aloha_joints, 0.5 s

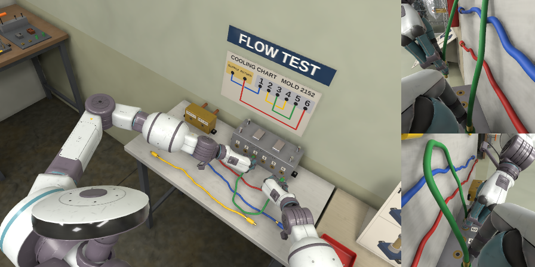R joints 143 74 -112 117 87 -12 -64, 791 -272 79, 88 3 -47, 1 100 7, 2, tips 21 43 153, 24 74 155, 9 56 79. L joints 127 33 -98 107 29 -29 -2, 841 -110 48, 86 -12 -49, 10 99 -7, 0, tips 22 -46 152, 24 -75 155, 9 -55 79. Torso joints 288. Base. Camera 25 -362 1080, 57 37 -74, 60 -80 7
[2.218, 0.577, -1.704, 1.869, 0.514, -0.501, -0.037, 0.00, 0.022, -0.046, 0.152, 0.024, -0.075, 0.155, 0.009, -0.055, 0.079, 2.490, 1.294, -1.958, 2.047, 1.521, -0.215, -1.119, 0.01, 0.021, 0.043, 0.153, 0.024, 0.074, 0.155, 0.009, 0.056, 0.079, 0.288, 0.000, 0.000, 0.000]

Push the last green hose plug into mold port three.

[2.227, 0.559, -1.723, 1.818, 0.521, -0.465, -0.041, 0.00, 0.026, -0.081, 0.136, 0.031, -0.039, 0.138, 0.009, -0.056, 0.079, 2.487, 1.289, -1.959, 2.040, 1.537, -0.211, -1.134, 0.00, 0.022, 0.052, 0.151, 0.025, 0.066, 0.153, 0.009, 0.056, 0.079, 0.288, 0.000, 0.000, 0.000]
